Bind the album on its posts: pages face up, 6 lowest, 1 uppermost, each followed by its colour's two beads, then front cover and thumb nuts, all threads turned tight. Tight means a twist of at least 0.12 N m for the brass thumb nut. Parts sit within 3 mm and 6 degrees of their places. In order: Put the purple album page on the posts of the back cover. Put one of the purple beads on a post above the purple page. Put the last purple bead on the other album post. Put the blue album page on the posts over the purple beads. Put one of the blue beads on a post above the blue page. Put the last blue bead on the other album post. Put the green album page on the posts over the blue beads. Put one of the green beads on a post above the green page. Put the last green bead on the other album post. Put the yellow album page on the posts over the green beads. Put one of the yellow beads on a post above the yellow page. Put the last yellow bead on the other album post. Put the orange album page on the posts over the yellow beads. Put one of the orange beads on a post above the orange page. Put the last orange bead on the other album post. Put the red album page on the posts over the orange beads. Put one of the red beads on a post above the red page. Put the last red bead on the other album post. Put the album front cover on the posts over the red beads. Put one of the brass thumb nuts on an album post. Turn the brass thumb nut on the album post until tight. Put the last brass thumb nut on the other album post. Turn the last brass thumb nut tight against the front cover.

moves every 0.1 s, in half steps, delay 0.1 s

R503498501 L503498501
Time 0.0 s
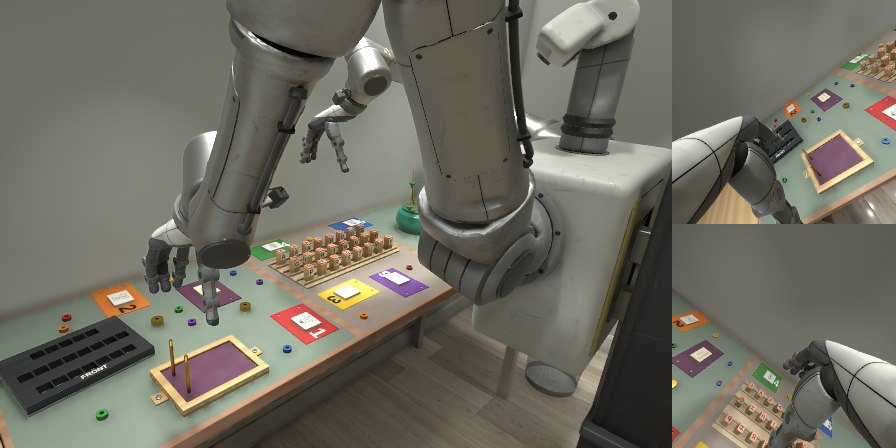C522 R499561509500600500427500568104t509490633i525612635m507613635r489613631e589522542 L457583389500600500573500432104t509510633i525388635m507387635r489387631e514474318

hold
L495496503502500503500
L484492508504502507500
L471490513503504510500e476526480
L459490518504504514500e467538473
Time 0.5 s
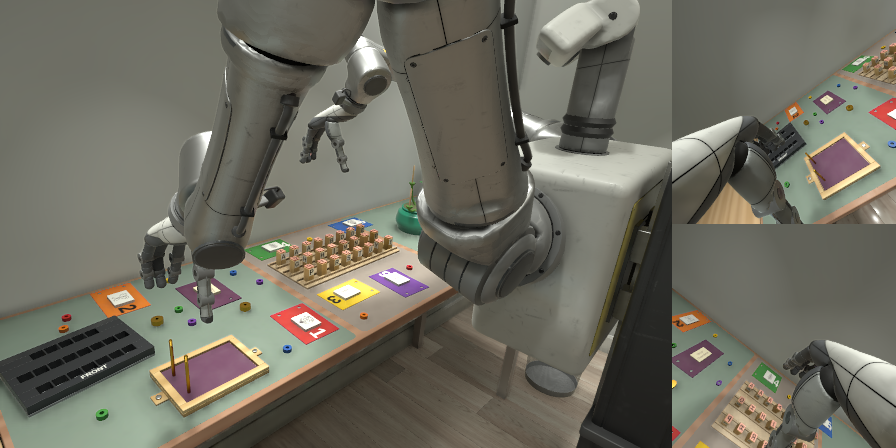C522 R499561509500600500427500568104t509490633i525612635m507613635r489613631e589522542 L454582390497600502572503431104t509510633i525388635m506387635r489387631e513476317

L451490520505504516500e459548467
L445492522503504517500e450560465
L444498520500504516500e442572463
L446504523498504513500e437584466
L454514528492508507500e430594473
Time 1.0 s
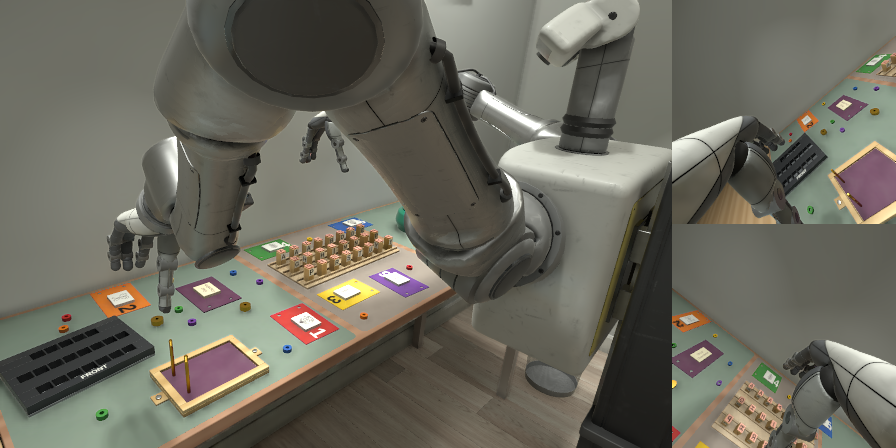C522 R499561509500600500427500568104t509490633i525612635m507613635r489613631e589522542 L438581396484599504568514428104t509510633i525388635m506387635r489387631e502489308

L468524531488514503500e426602482
L485534537484520496500e421608497
L505542546482528490500
L528544558481540484500
L551540565480552482500
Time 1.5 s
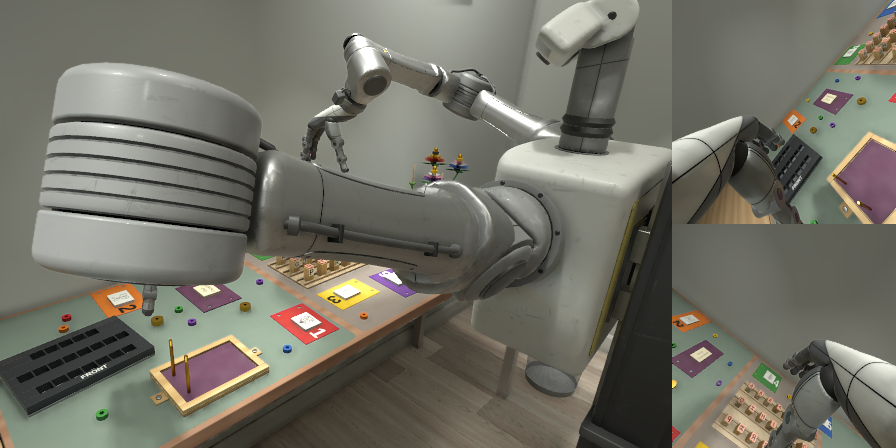C522 R499561509500600500427500568104t509490633i525612635m507613635r489613631e589522542 L433590406489599494553501415104t509510633i525388635m507387635r489387631e483516305

L571532571482562478500
R504498500 L589522573487570478500
L598510569493576476500
L601498563498580478500e447574579
L601488555504578479500e456570578
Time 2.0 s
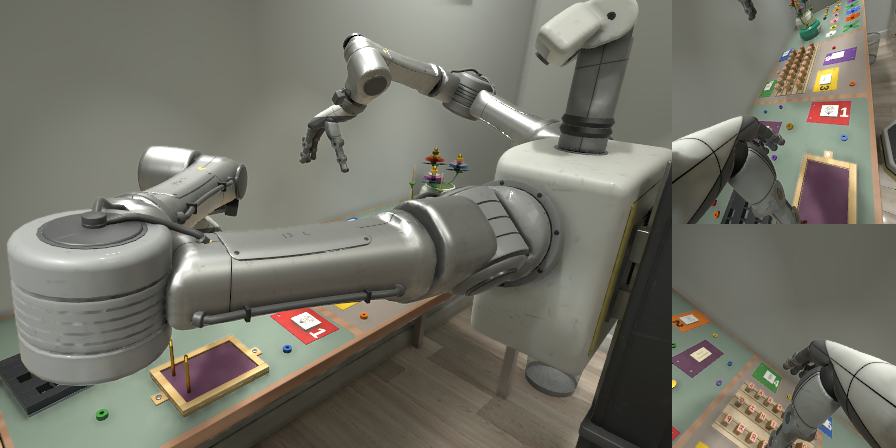C522 R499561509500600500427500568104t509490633i525612635m507613635r489613631e589522542 L455597425502599484490484402104t509510633i525388635m507387635r489387631e464541319

L594480543507574481500e465556577
L584476534508568483500
L571476525510558485500
L555480518509544488500
L540486511506530491500
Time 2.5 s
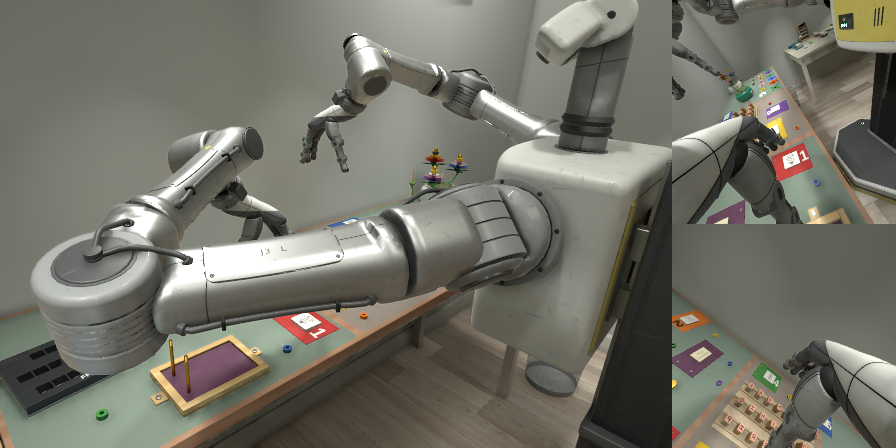C522 R499561509500600500427500568104t509490633i525612635m507613635r489613631e589522542 L478592435507599488431496428104t509510633i525388635m507387635r489387631e456554338

L524490504504518495500
hold
L503498501
hold
hold
hold
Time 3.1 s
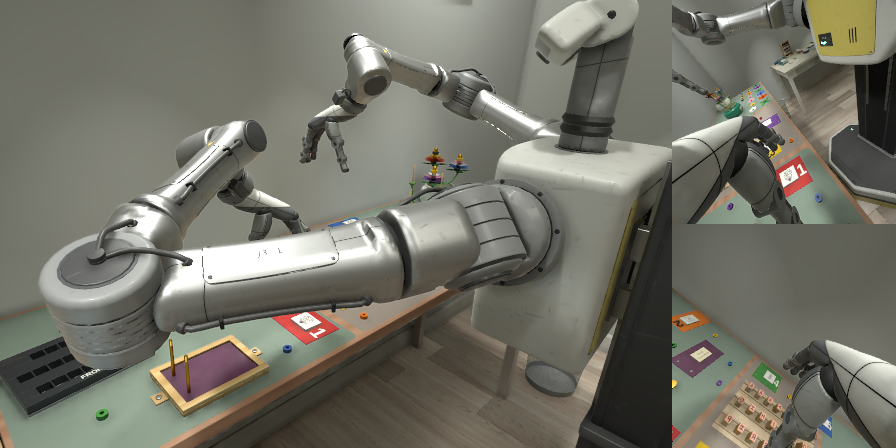C522 R499561509500600500427500568104t509490633i525612635m507613635r489613631e589522542 L482591436509599489423500436104t509510633i525388635m506387635r489387631e454556342

hold
L504496500
hold
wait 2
B501497500
B503489500
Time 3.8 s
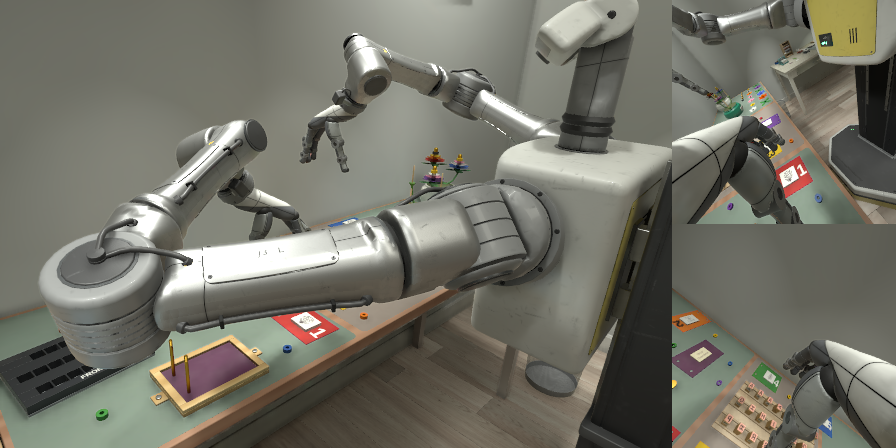C522 R499561509500600500427500568104t509490633i525612635m507613635r489613631e589522542 L482591436509599489423500436104t509510633i525388635m506387635r489387631e454556342

B505477501
B508464501
R510500508 B511454501
B513447501
B514442501
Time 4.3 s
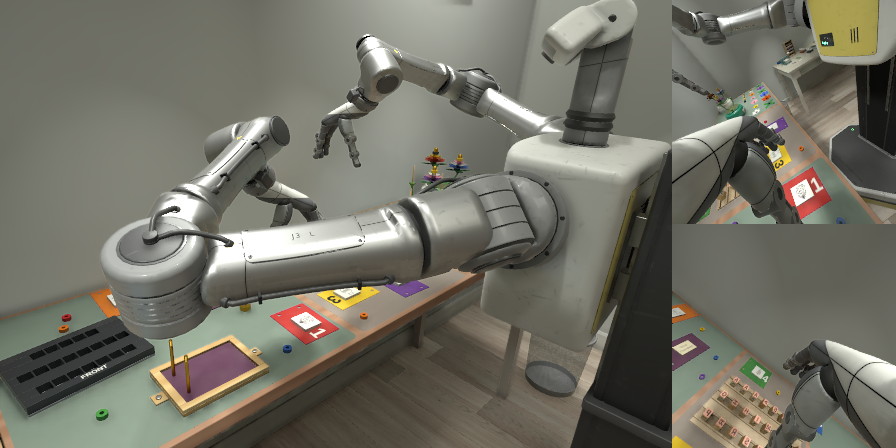C522 R508561525500600500427500568104t509490633i525612635m507613635r489613631e597522555 L492591452509599489423500436104t509510633i525388635m506387635r489387631e462556356

B515439501
B515439501
B514442501
B513447501
B511454501
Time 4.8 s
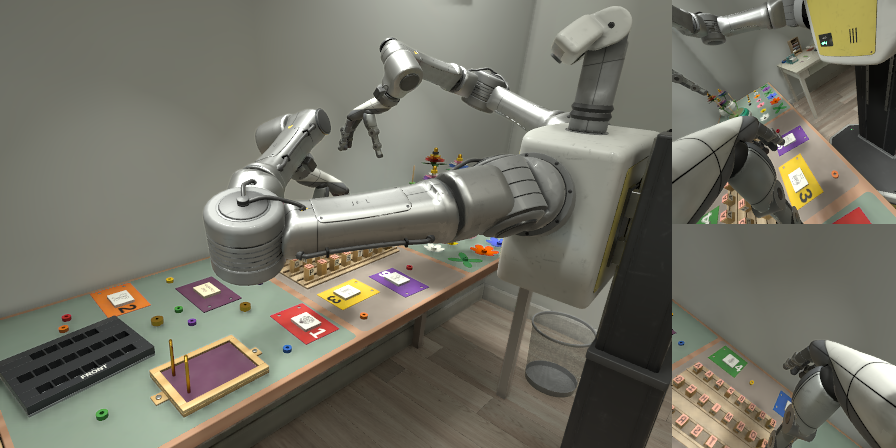C522 R524561554500600500427500568104t509490633i525612635m507613635r489613631e612522584 L508591481509599489424500435104t509510633i525388635m506387635r489387631e478556384

B509464500
B506475500
B503487500
hold
hold
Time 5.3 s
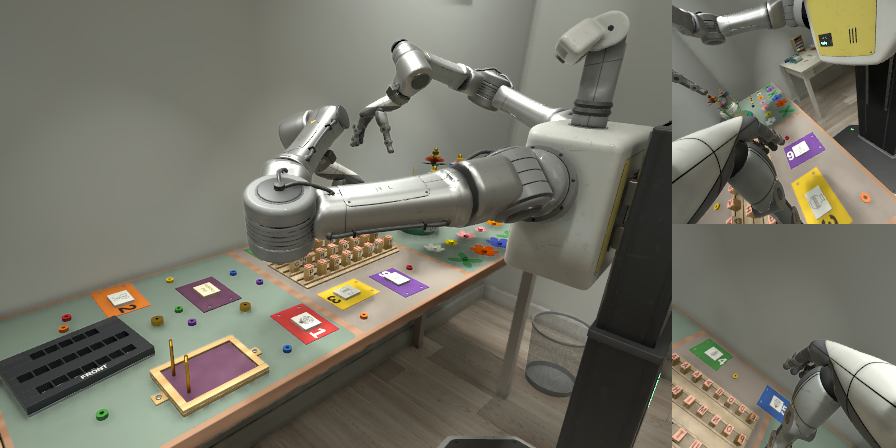C522 R532561567500600500426500568104t509490633i525612635m507613635r489613631e620522600 L515591494509599489424500435104t509510633i525388635m506387635r489387631e487556399

hold
hold
hold
hold
hold
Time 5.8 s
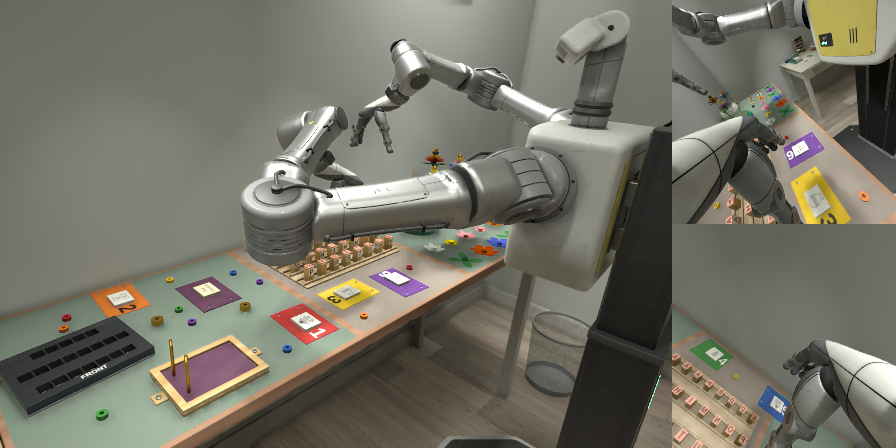C522 R531561566500600500427500568104t509490633i525612635m507613635r489613631e620522600 L515591493509599489424500435104t509510633i525388635m506387635r489387631e487556399

hold
hold
Li498500500m499509500r500503500
Li496500500m499532493r499526500
Li493500500m499556471r499558482
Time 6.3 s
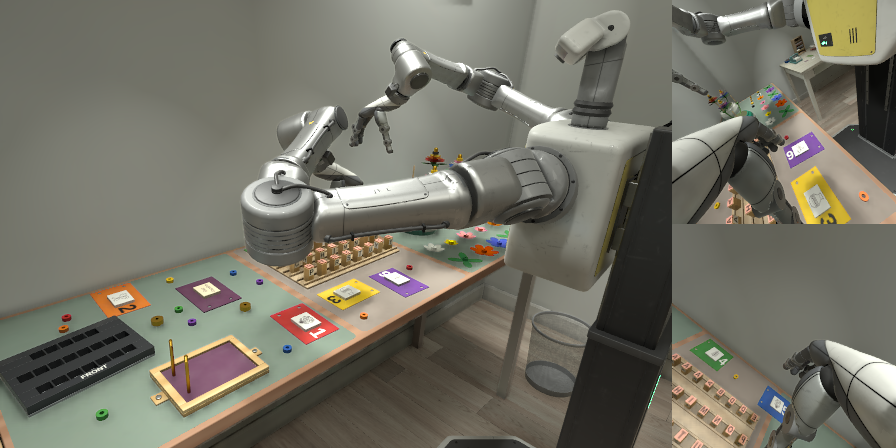C522 R531561566500600500426500568104t509490633i525612635m507613635r489613631e620522600 L515591493509599489424500435103t509510633i524388635m506393635r489389631e487556399

Li494500500m501551453r500562454
Li496500500m502530455r501538446
Lr502513464
Li499500500m500502490
Lr501501493
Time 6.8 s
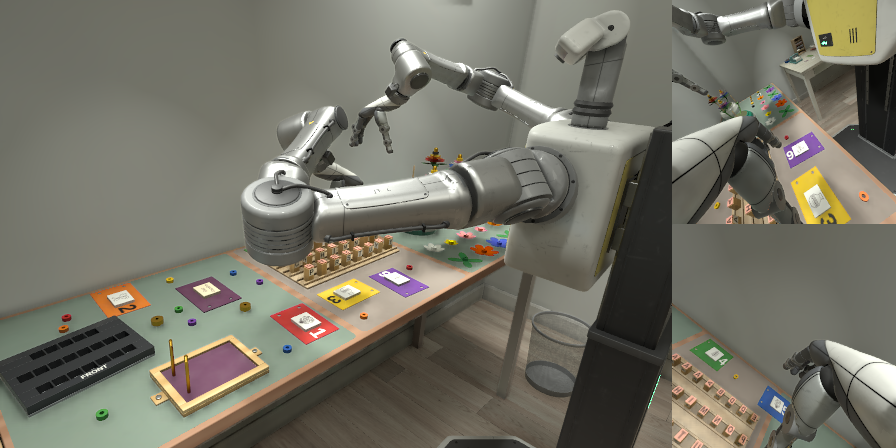C522 R531561566500600500426500568104t509490633i525612635m507613635r489613631e620522600 L515591493509599489424500435073t509510633i517389635m507453582r489457577e487556399

R507498503 L505500501t501496501i500502501r500499495
R514498512500504500500 L516510507t501493501i500506501
R527498526500508500500 L529522513t502490501i500510501
R543500542500512500500 L545538520t502490500i500510500
R556500555500518500500 L558550526t502491500i500510500
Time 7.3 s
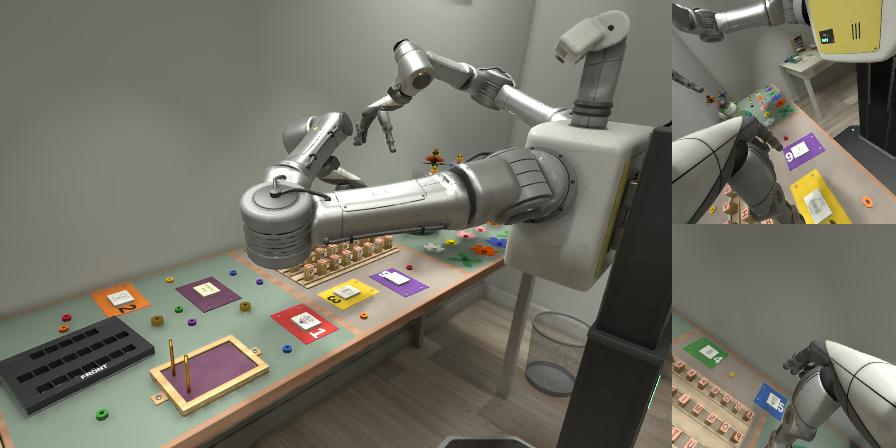C522 R534561569500600500428500570104t509490633i525612635m507613635r489613631e623522601 L517593495509599489424500435063t510503634i516396636m506453580r489456571e487558401

R564498564500520500500 L569560533t502491497i500510496
R568498571500522500500 L572564534t502491494i500510493
R571498572500522500500 L572566534t502491493i500505495
R571498572500522500500 L572566534501502502500t501495495i499504495
R571498572500522500500 L572566534t501497498i500501500
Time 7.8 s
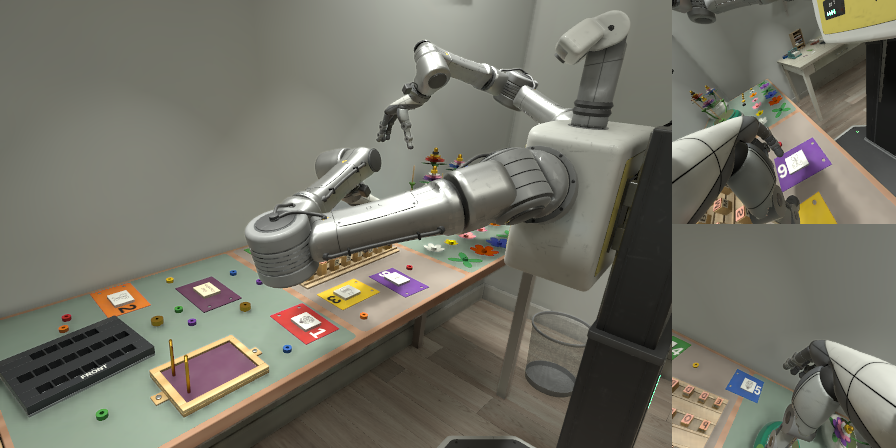C522 R552561589500600500445500583104t509490633i525612635m507613635r489613631e642522606 L537612504509599489424500436038t513486628i517412630m506453580r489456571e487572411

R570498570500522500500 L569564533t500497500i500505499m500500499r500500499
R567498570502522499500 L558556526t500500499i500501498m500501500r500501500
R562498565502522499500 L542546519t500500501i500501500r500501500
R553498554502518499500 L526534512t500496500i501503500m500500498r500500499
R541498541500514500500 L515520505t500500499i500500499m500499500r500499500
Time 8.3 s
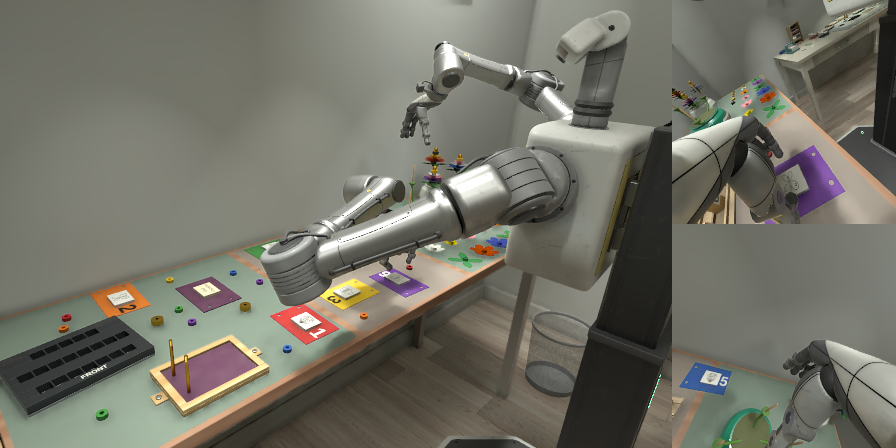C522 R569561607499600500461500592104t509490633i525612635m507613635r489613631e662522607 L551627512509599488423499436034t514484627i516415627m506453580r489457571e492588424

R527498526500510500500 L507512500t500499499i500501499
R517498513 L503506498t500496499i500504499m500500499r500500498
R509498507502502499500 Lt500501499i500498500m500500501r500500501
R504498502 L499500498i500497499r500500501
R502498499 Lm500500501
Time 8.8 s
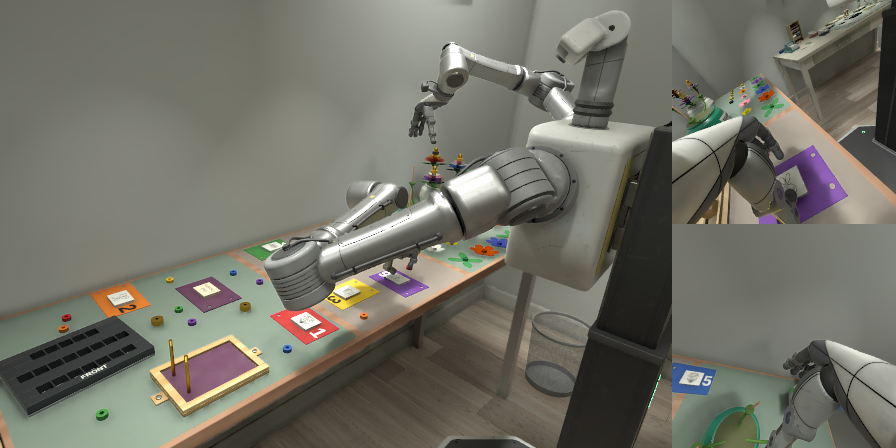C522 R576561614500600500469500595104t509490633i525612635m507613635r489613631e669522607 L553630513508599489423499436031t514482625i517417627m506453580r489457571e493591425

hold
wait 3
R501496495 L501498497
hold
R502496496
hold
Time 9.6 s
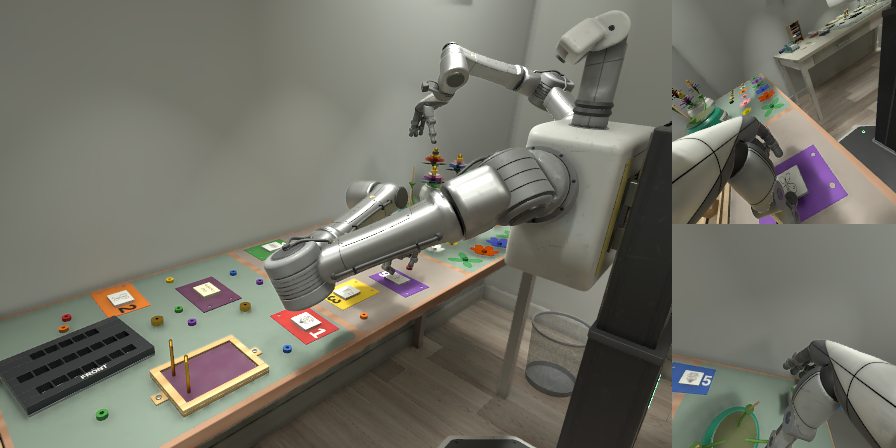C522 R576561614500600500469500595104t509490633i525612635m507613635r489613631e669522607 L553630513508599489423499436034t514484625i516414626m506453580r489456572e493591424

L501500497
hold
L501502497
L499504498
L500508500
L502508499
L502508499
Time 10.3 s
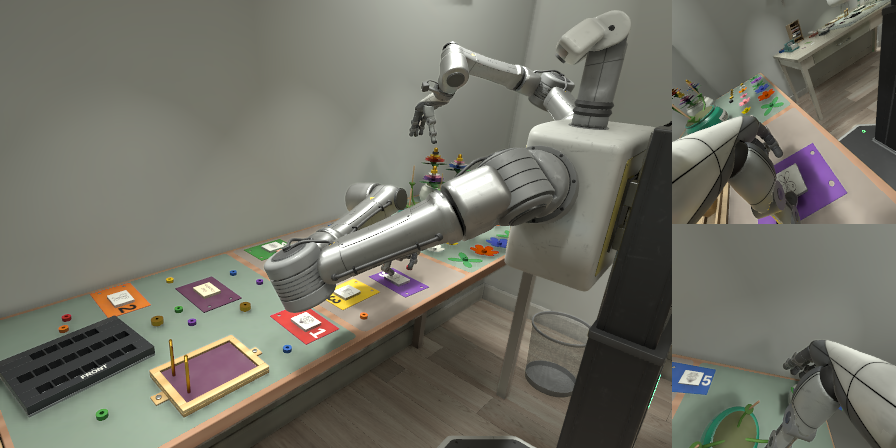C522 R576561614500600500469500595104t509490633i525612635m507613635r489613631e670521607 L553632513508599489423500436034t514484625i516414626m506453580r489456572e493592424

L499510498
L499510498
L499508498
L500508500
L502510499
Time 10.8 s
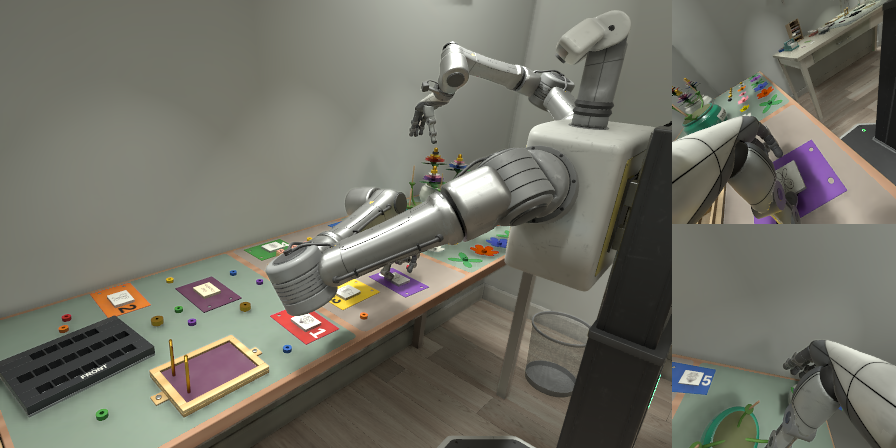C522 R576561614500600500469500595104t509490633i525612635m507613635r489613631e670521607 L552634513509599489423500436034t514484625i516414626m506453580r489456572e494593424

L501510497
L501508497
L501508497
L502506499
L500504500
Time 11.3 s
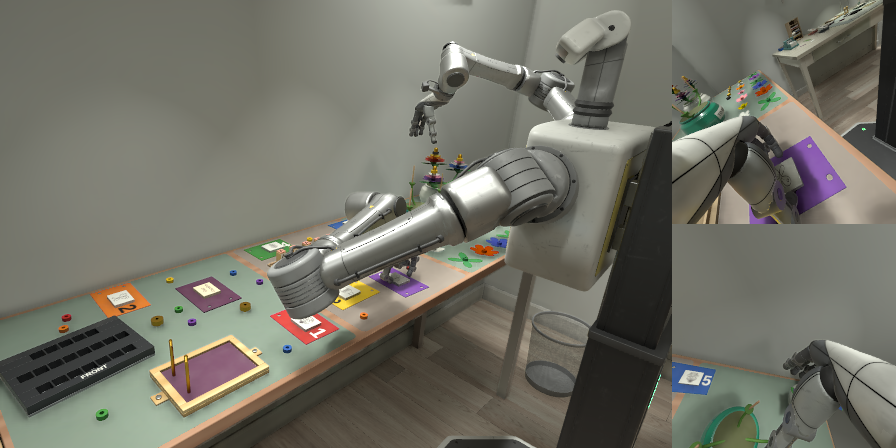C522 R576561614500600500469500595104t509490633i525612635m507613635r489613631e670521607 L552637513508599489423499436034t514484625i516414626m506453580r489456572e495594423

L499504498
L501506497
L501506497
L502508499
L502498499
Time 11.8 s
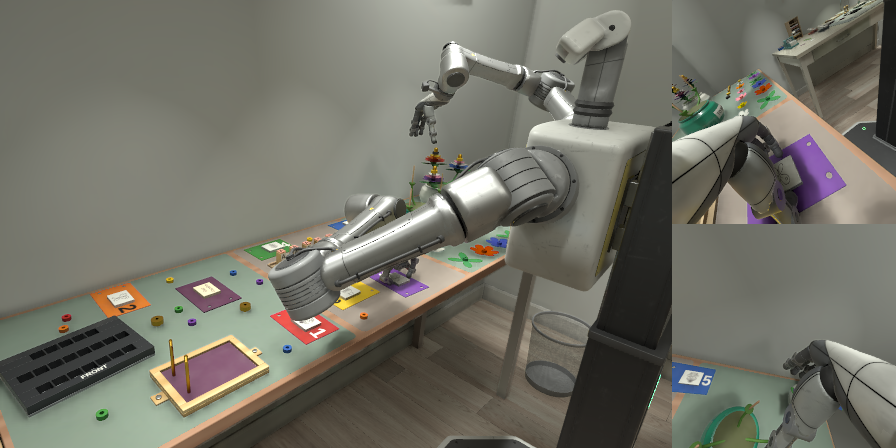C522 R576561614500600500469500595104t509490633i525612635m507613635r489613631e670521607 L552638513508599489423499436034t514484625i517415626m506453580r489456572e495595423

hold
hold
hold
hold
hold
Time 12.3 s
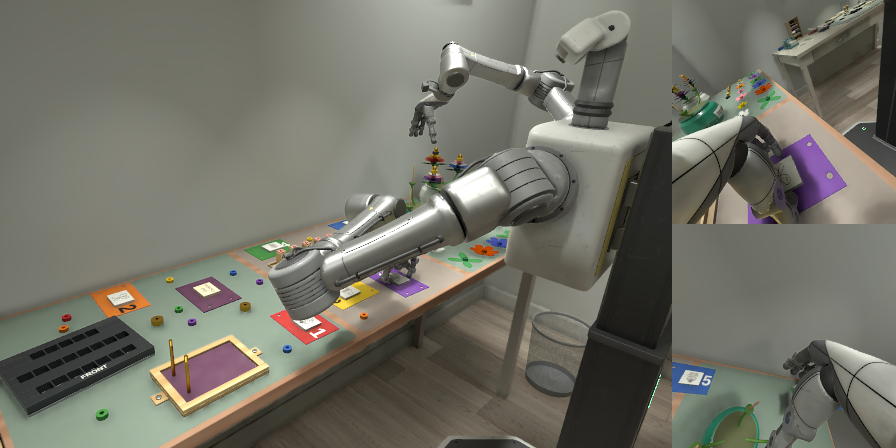C522 R576561614500600500469500595104t509490633i525612635m507613635r489613631e670521607 L552638513508599489423499436034t514484625i516414626m506453580r489456572e495595424

Lt501497497i500504497
Lt501495497i500505497
L501498497i500505498
Li500505500
Li500505500
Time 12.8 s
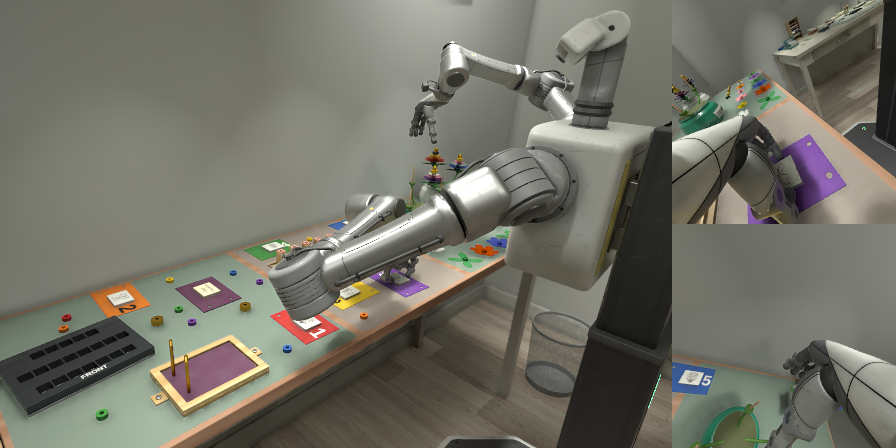C522 R576561614500600500469500595104t509490633i525612635m507613635r489613631e670521607 L552638513508599489423499436027t515479622i517420623m506453580r489456572e495595423

Lt500499500i500505500
Lt501497500i501505500
Lt500499500i500501500
Lt500498500i500503499r500500499
Lt500496499i501504498m500500497r500500497
L502494499t500496499
L502488499t500495499i500505499m500500496r500500497
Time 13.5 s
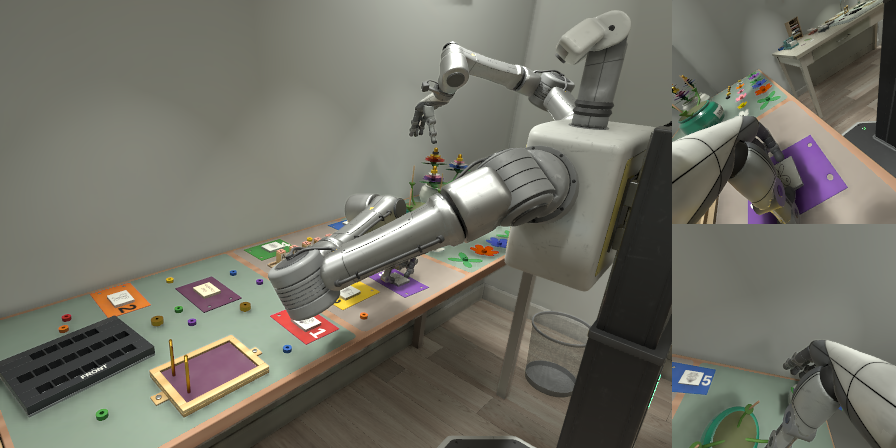C522 R576561614500600500469500595104t509490633i525612635m507613635r489613631e670521607 L552638513508599489423499436024t515479622i517425623m506453579r489456570e495595423

L501482497502502499500t500495499m500500497r500500497
L500480496t500494499i500505499m500500497r500500497
L492476491500506500500t500493499i501507498m500500497r500500497
L481470479500512500500t500492499i501508498m500500497r500499497
L464468463500520500500t500491499m500500497r500499497
